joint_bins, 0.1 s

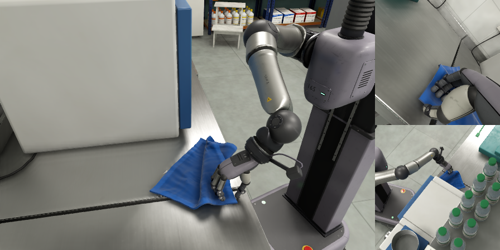R joints 112 -13 60 68 -97 -70 104, 558 160 913, 7 4 -100, 94 -34 5, 23, tips 13 21 104, 18 57 105, 3 57 105, -11 58 102. Torso joints 712. Camera 846 498 1437, -37 -71 -60, -88 47 0

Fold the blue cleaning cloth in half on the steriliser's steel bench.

128 128 128 128 128 128 128 76 128 128 128 128 128 128 128 128 128 128 128 128 128
